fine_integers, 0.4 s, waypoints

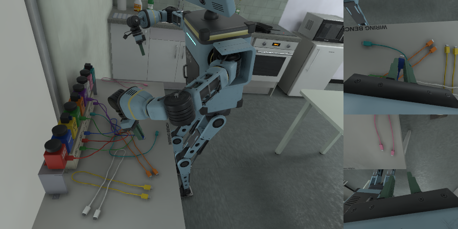R 312 -396 205, -32 28 -91, -6 -96 -27, 34. L 384 297 89, -45 20 -87, 41 91 0, 15. Base. Camera 471 1011 798, -23 -75 -62, -97 20 13
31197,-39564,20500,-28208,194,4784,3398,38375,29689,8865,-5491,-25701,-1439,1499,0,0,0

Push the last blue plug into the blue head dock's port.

31208,-39555,20510,-28215,194,4786,3398,40916,31737,10751,-11481,-23944,-3145,0,10,4,0
